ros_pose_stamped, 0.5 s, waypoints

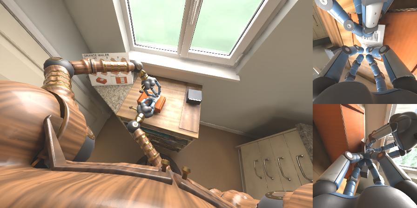R 558 203 105, 96 -10 -26, 10 -72 68, 4, tips 0 -11 179, 12 0 178, 0 13 178, -11 0 180. L 639 188 100, -6 -53 -85, -64 67 -38, 16, tips 0 18 179, 18 0 179, 0 -18 179, -18 0 179. Base. Camera 102 25 816, 52 16 -84, 30 -96 0
right_pose: {position: {x: 0.5584, y: 0.2030, z: 0.1050}, orientation: {x: 0.748, y: 0.264, z: 0.549, w: 0.264}}
right_gripper: {position: 0.0045}
right_thumb: {thumb_x: 0.0000, thumb_y: -0.0114, thumb_z: 0.1790}
right_index: {index_x: 0.0123, index_y: 0.0005, index_z: 0.1785}
right_middle: {middle_x: 0.0002, middle_y: 0.0126, middle_z: 0.1784}
right_ring: {ring_x: -0.0112, ring_y: 0.0004, ring_z: 0.1798}
left_pose: {position: {x: 0.6392, y: 0.1881, z: 0.0998}, orientation: {x: 0.318, y: -0.907, z: 0.250, w: 0.120}}
left_gripper: {position: 0.0163}
left_thumb: {thumb_x: 0.0000, thumb_y: 0.0178, thumb_z: 0.1791}
left_index: {index_x: 0.0178, index_y: 0.0002, index_z: 0.1789}
left_middle: {middle_x: 0.0000, middle_y: -0.0181, middle_z: 0.1787}
left_ring: {ring_x: -0.0177, ring_y: 0.0000, ring_z: 0.1788}
base: {forward: 0.0000, left: 0.0000, turn_left: 0.000}

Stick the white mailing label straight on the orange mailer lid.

right_pose: {position: {x: 0.5586, y: 0.2029, z: 0.1050}, orientation: {x: 0.747, y: 0.265, z: 0.551, w: 0.263}}
right_gripper: {position: 0.0000}
right_thumb: {thumb_x: 0.0000, thumb_y: -0.0087, thumb_z: 0.1772}
right_index: {index_x: 0.0081, index_y: -0.0003, index_z: 0.1767}
right_middle: {middle_x: -0.0002, middle_y: 0.0092, middle_z: 0.1765}
right_ring: {ring_x: -0.0062, ring_y: -0.0001, ring_z: 0.1775}
left_pose: {position: {x: 0.6394, y: 0.1888, z: 0.0893}, orientation: {x: 0.316, y: -0.908, z: 0.250, w: 0.117}}
left_gripper: {position: 0.0178}
left_thumb: {thumb_x: 0.0000, thumb_y: 0.0198, thumb_z: 0.1795}
left_index: {index_x: 0.0176, index_y: 0.0002, index_z: 0.1789}
left_middle: {middle_x: 0.0000, middle_y: -0.0180, middle_z: 0.1787}
left_ring: {ring_x: -0.0185, ring_y: 0.0000, ring_z: 0.1790}
base: {forward: 0.0000, left: 0.0001, turn_left: 0.000}
